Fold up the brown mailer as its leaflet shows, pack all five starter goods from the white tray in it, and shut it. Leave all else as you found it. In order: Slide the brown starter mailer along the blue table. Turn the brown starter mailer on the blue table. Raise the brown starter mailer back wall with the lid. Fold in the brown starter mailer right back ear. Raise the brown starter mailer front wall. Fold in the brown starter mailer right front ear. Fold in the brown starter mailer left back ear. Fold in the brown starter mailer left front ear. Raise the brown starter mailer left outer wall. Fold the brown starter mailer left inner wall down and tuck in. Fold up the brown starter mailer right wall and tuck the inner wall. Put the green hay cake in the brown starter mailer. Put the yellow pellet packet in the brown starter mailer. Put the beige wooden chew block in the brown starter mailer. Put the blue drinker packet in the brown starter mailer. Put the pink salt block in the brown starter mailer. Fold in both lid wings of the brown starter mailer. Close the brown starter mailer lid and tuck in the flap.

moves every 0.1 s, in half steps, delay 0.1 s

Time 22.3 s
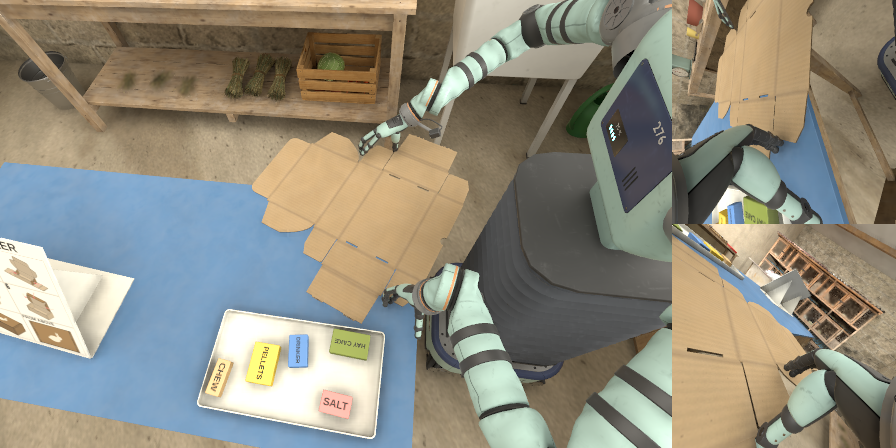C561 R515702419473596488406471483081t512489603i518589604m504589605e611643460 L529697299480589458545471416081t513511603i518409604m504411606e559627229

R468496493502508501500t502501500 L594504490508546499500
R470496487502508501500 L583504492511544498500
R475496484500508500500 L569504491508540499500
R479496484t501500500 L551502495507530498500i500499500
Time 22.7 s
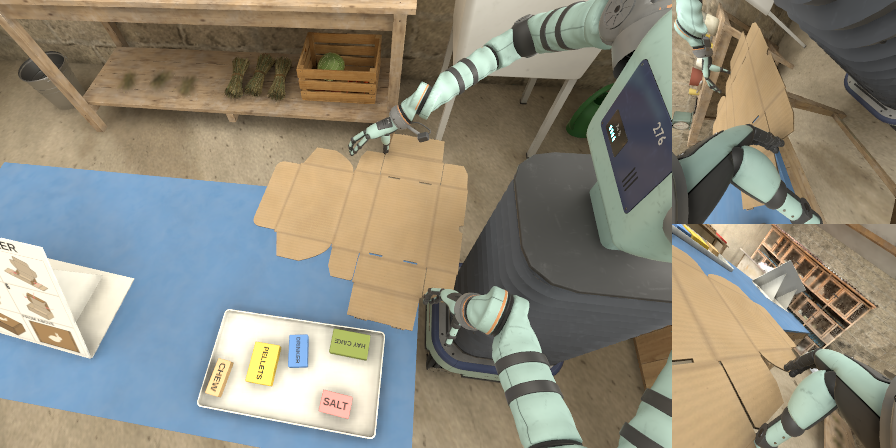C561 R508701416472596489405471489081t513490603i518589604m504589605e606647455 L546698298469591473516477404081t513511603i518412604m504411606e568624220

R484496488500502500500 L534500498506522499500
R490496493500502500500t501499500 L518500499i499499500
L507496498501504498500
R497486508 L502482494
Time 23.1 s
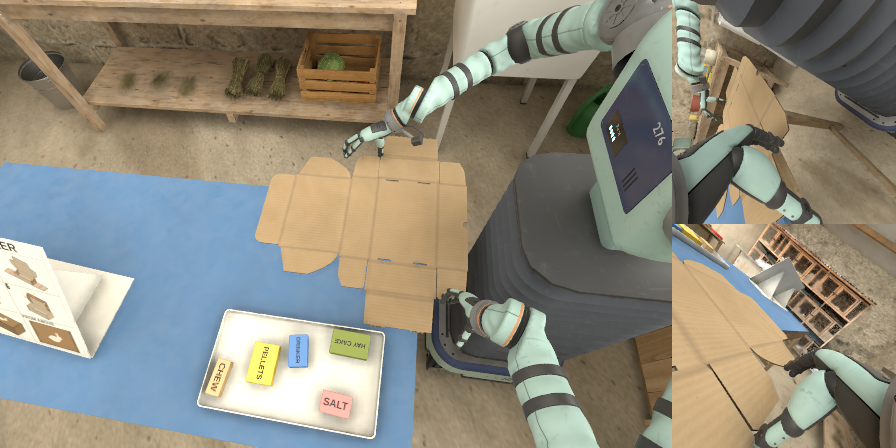C561 R506701415472596490405471490081t513489603i518589604m504589605e604648454 L550699298467592479506479402081t513511603i518411604m504411606e570622218

R492476514498502496500 L499472494504496498500
R496478509488508476500t499500500 L491476516518480489500
R500484500478516456500 L485486541534464478500
R504490495472518444500 L483492552541456471500
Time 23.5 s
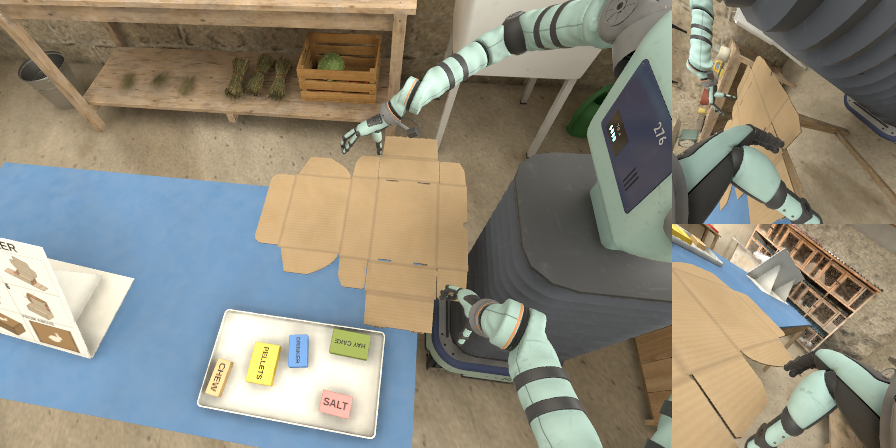C561 R505698416488598482401488498081t513489603i518589604m504589605e597641457 L549695302477597487518491402081t513511603i517412605m504411606e570620218

R505492496470518443500 L485492551543454469500
R502496497464522448500 L485492551543456472500
R498504496457526458500 L486492552543456472500
R495512496452530464500 L489494552544454471500
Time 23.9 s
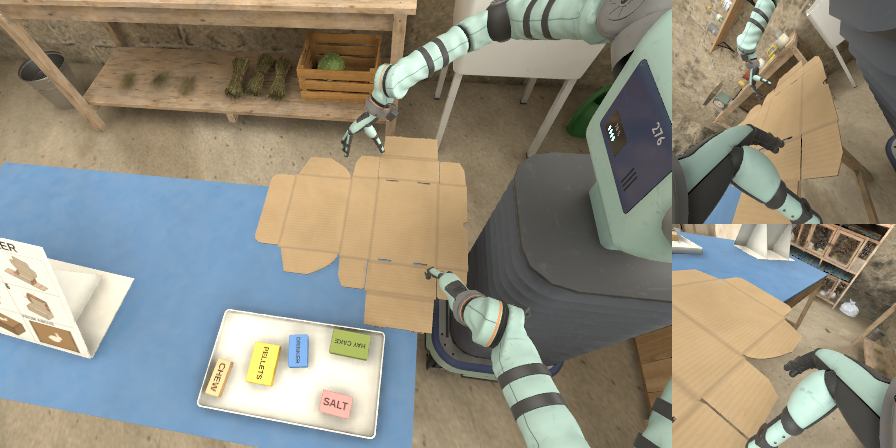C561 R506698414519587455405527512081t513489603i518589604m504589605e587634456 L546693314500599515551513415081t513511603i517412605m504411606e573629220

R494516498449532467500 L487496550543454472500
R492518497450532470500 L487496550543454472500
R494518495449532472500 L489496552543454472500
R495518496449534472500 L489496552543454472500
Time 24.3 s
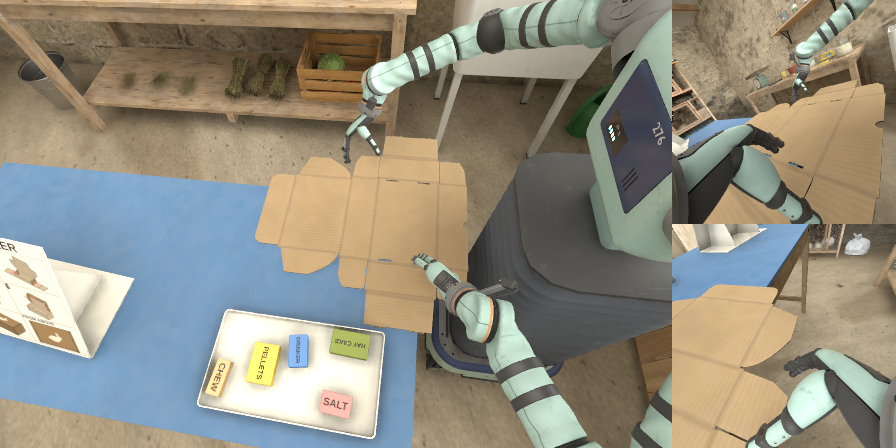C561 R504701413522558422418555518081t513489603i518589604m504589605e584640450 L543692326511587548580521444081t513511603i517412605m504411606e584645225

R495520496450534470500 L491498553543454472500
R496520495450534470500 L491498553543454472500
R498518493453530473500 L491502556540456473500
R498510496470518483500 L500518567530468480500
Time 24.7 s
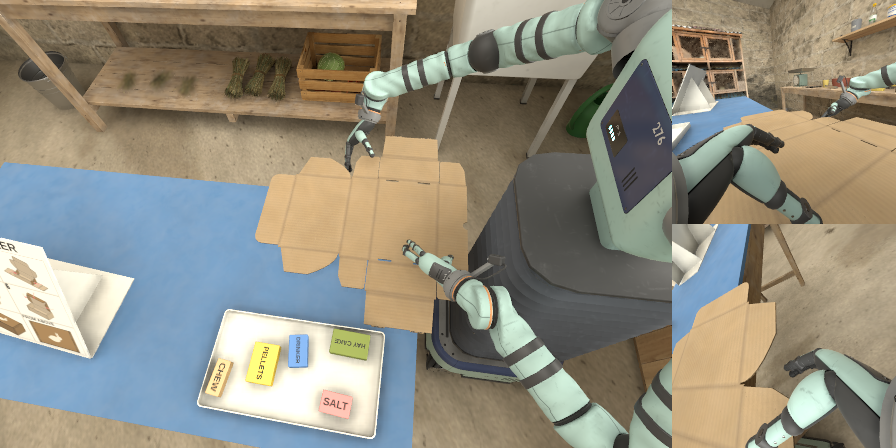C561 R503705412511525404435575512081t513489603i518589604m504589605e581645443 L540692337508568573596515476081t513511603i517412605m504411606e597659235

R501502498 L505532574518480489500e550552597
L506522549509488494500e526528562
L505506516e511510523
hold
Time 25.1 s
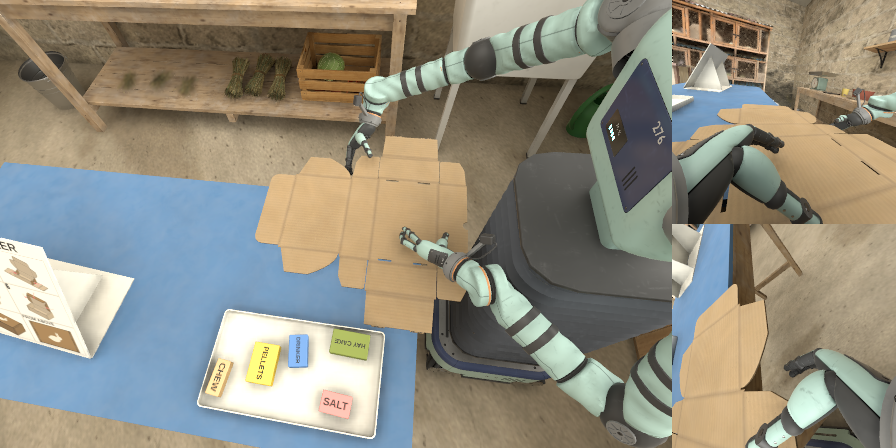C561 R502705411507516401439579508081t513489603i518589604m504589605e578646438 L541697350502557582599508491081t513511603i517412605m504411606e608670253

hold
L501496498
hold
R502496501
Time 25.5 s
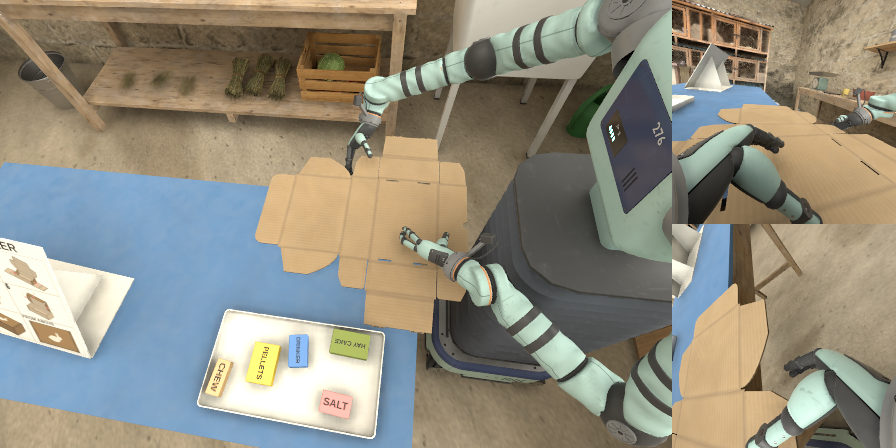C561 R502705411507516402439579508081t513489603i518589604m504589605e578646439 L541696350502558582599509491081t513511603i517412605m504411606e608670254

hold
R500496500
hold
hold
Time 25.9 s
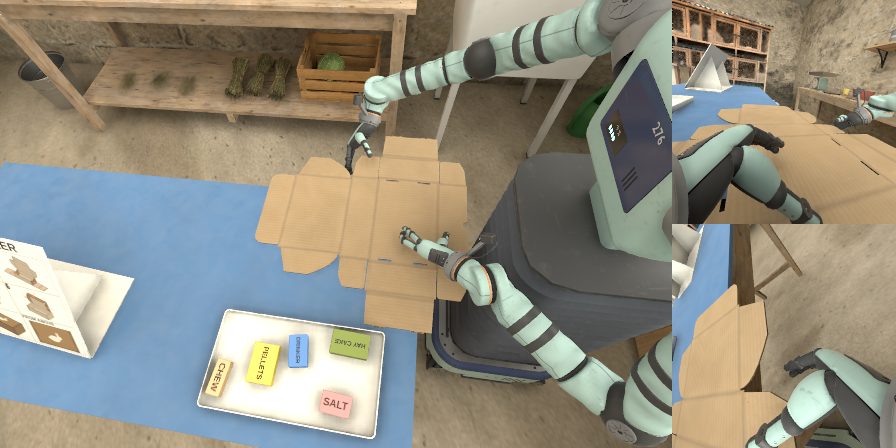C561 R502705412507516402439579508081t513489603i518589604m504589605e578646438 L541696350502558582599509491081t513511603i517412605m504411606e608670254

hold
R498496469 L502510501501500498500
R494496441501502498500 L500522503501502496500
R494492431 L499520502500502490500
R494488434500500500500 L498512499499500484500
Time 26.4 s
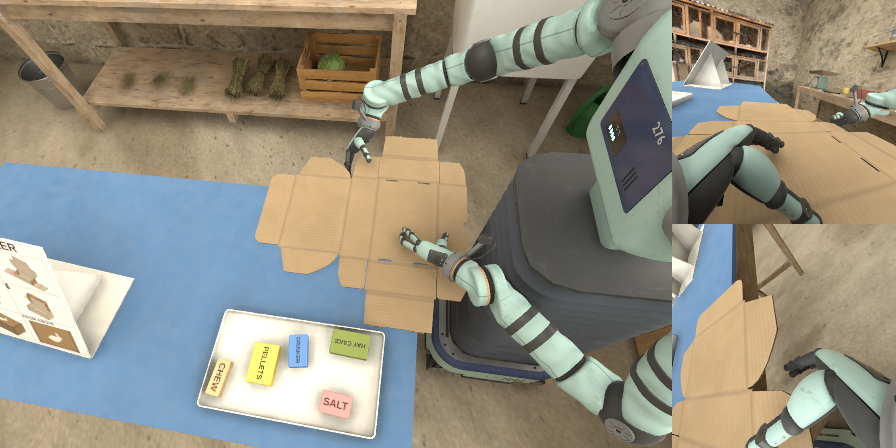C561 R501705404506516402440579509081t513489603i518589604m504589605e580648438 L541700350504557582599506490081t513511603i517412605m504411606e606670254

R496488452 L498510499498500483500m498500500
R499486474499498504500 L499510502498500486500m497500500
R500476493497494530500
R504466505494486555500 Lm494500501
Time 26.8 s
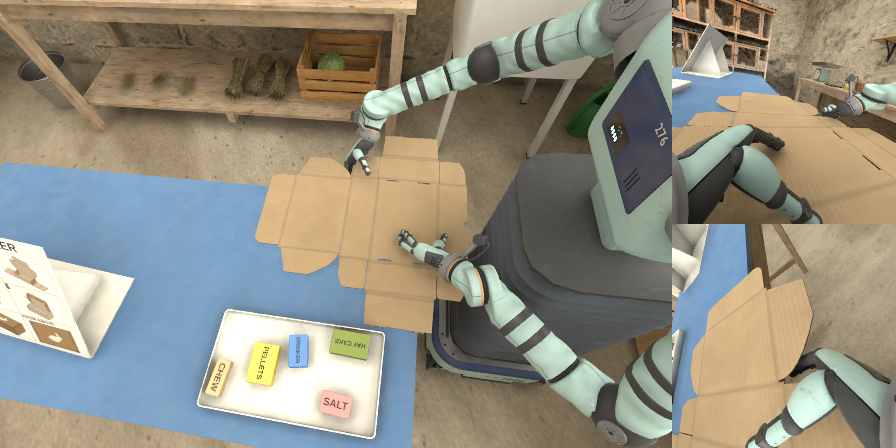C561 R500702395507516402436576508081t513489603i518589604m504589605e582650438 L540700350508557582600498491081t513511603i518412605m510410604e604670253

R508458509495482564500 Lm493500501
R513454510496482562500 Lm492500501
R520452507497480558500 Lm491501501
R529448504498478553500e526508509 Lm490501501
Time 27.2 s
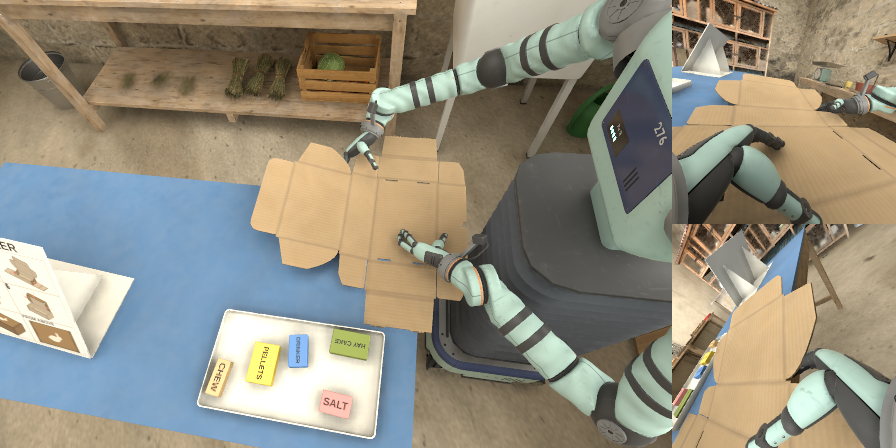C561 R503694396512518402408540496081t513489603i517589604m504589605e589655438 L540700350508557582600499491081t513511603i518412605m510410604e604670254

R539446501499478542500 Lm489501501
R550446500499480529500
R561454498499482524500i502499500 Lm489501501
R568466496503480527500i502499501 Lm488501502
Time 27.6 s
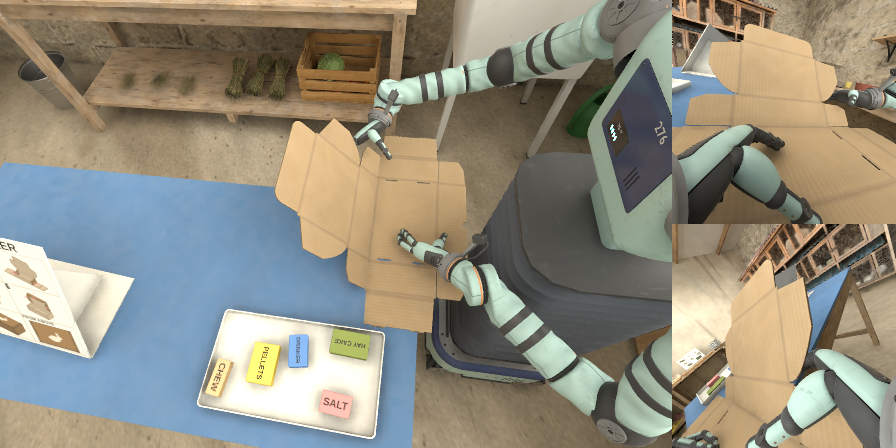C561 R512683397521522405403513481081t513489603i517590604m504589605e598655443 L540700350508557582600499491081t513511603i518412605m508410604e604670254

R571482495509476529500i502498501
R567496497516472529500 Lm487502501
R558508503525464526500 Lm487502501
R547516507533458519500i501496501
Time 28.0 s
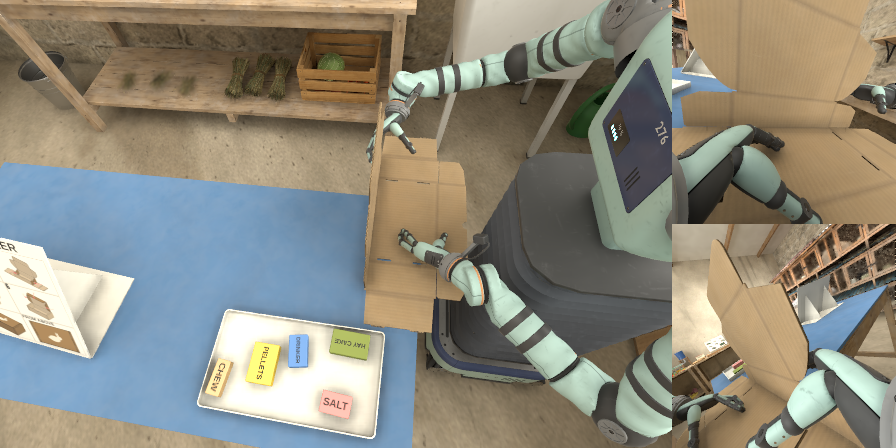C561 R528681397532536413407495463081t512489603i518591604m504591605e605655447 L540699350508556582600500491081t513511603i518412605m507410605e604670254

R532520511536454515500i501496501 L501514498m486503501
R520522513536452515500i500497501m499497501
R507518510532454517500
R497516508528458519500i499499501m498496501 Lm485504500
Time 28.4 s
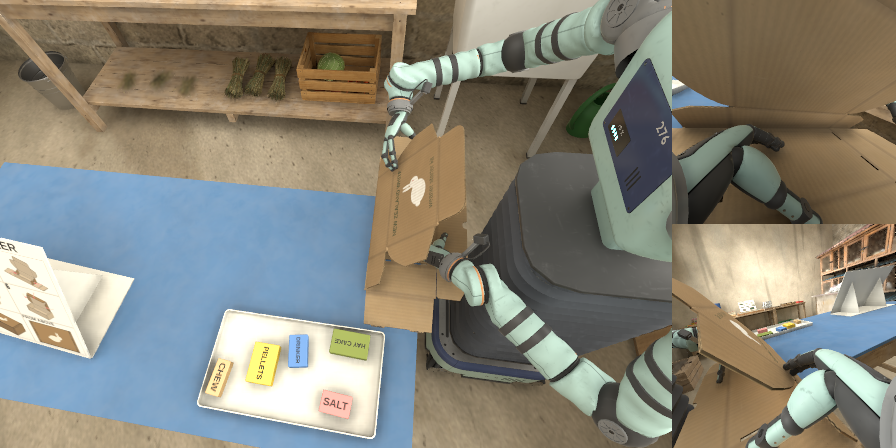C561 R534686399550559436423497436081t512489603i520588604m504592605e600650450 L540699350508556582600500491081t513511603i518412605m507409605e604670253

R488508506524460521500i499500500
R479500504522462524500i499501500m498495501 Lm485504500
R458490506520464527500i499501499 Lm485504500
R436484510517466530500i498502499 Lm484505500
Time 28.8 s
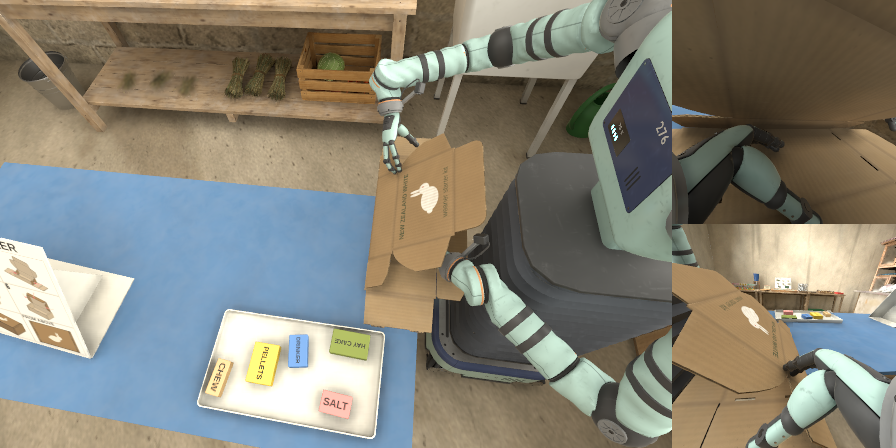C561 R531689403552579469449500414081t512489603i519588605m503589605e587645447 L540699351508556582600500490081t513511603i517412605m506410605e604670253

R426488512514472528500m500501500
R428498514511478523500 Lm484505500
R431514519506484515500m501502499 Lm484505500
R439524522504488508500
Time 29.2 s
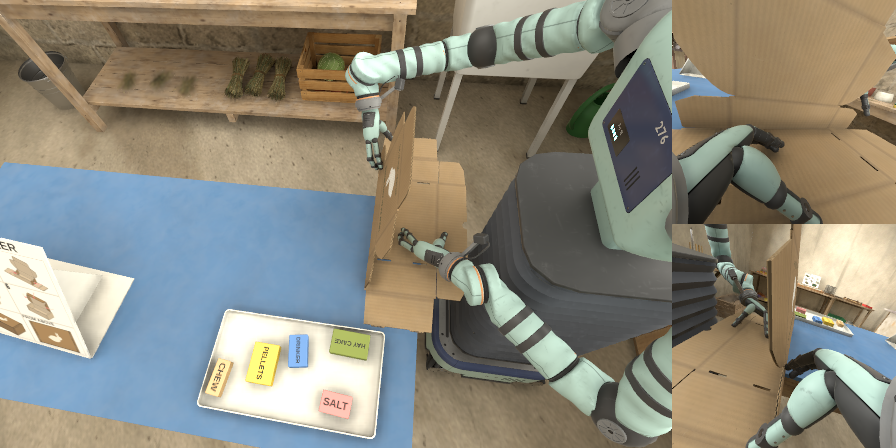C561 R516688407541590486467500405081t512489603i517590604m503589606e572640439 L540699351508556582600501490081t513511603i517412605m505410605e604670253

R463516513502492504500i501499501
Lm484506501
R498498499
Lm483505501
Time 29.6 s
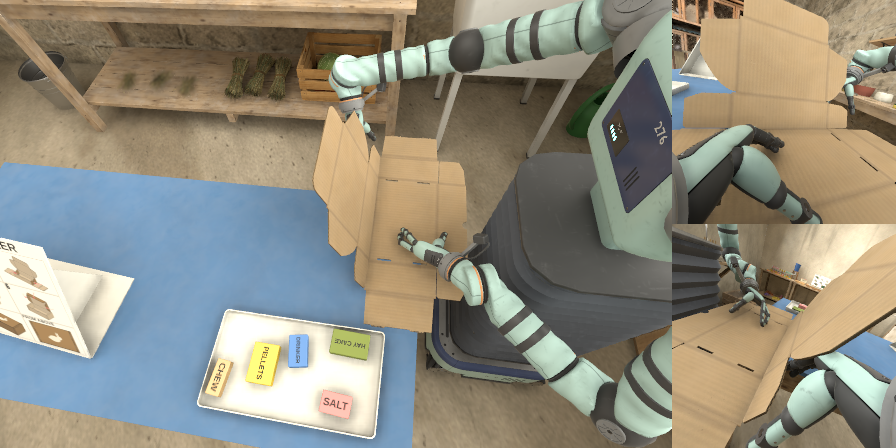C561 R509691409540591488472500404081t512489603i518589604m503589605e566637433 L540699351508556582600501490081t513511603i517412605m504410605e604670253

hold
R502500504506508499500
R515508524514528498500 Lm483506500
R529516539521546496500
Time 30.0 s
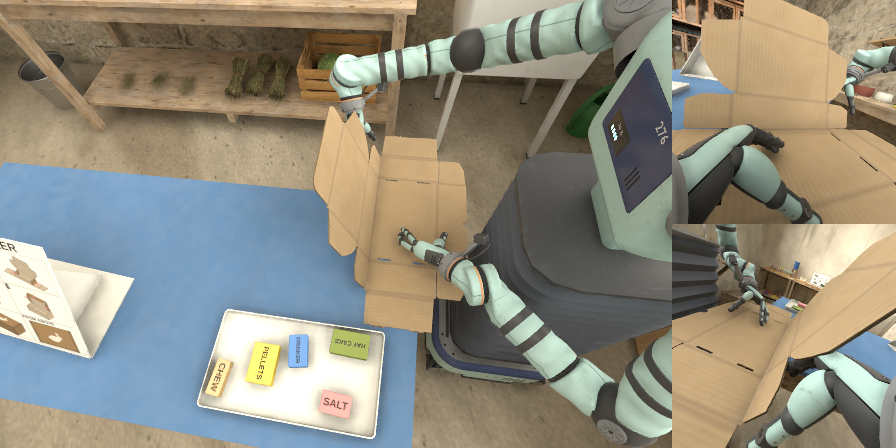C561 R510692410539591489467503406081t512489603i518588605m503589605e570638438 L540699351508556582600501490081t513511603i517412605m504410606e604670253

R534518545524554495500 Lm483505499
R540516540520544500500
R561512523505506514500
R572506501491468528500i500502499
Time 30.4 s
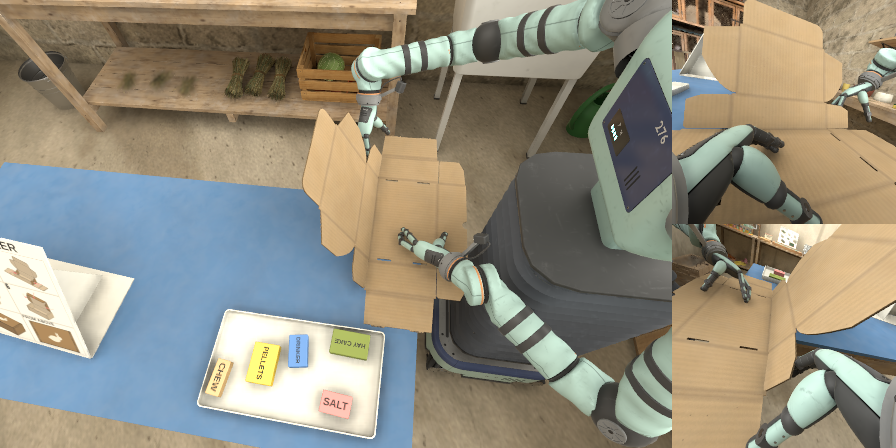C561 R518696419536593491439516422081t512489603i518588605m503589605e588643450 L540699351508556582600501490081t513511603i517412605m504410605e604670253

R564496478490452540500 Lm483506500
R545488459495448546500
R524488448499446544500i500503499
R504492441501452538500i501505498
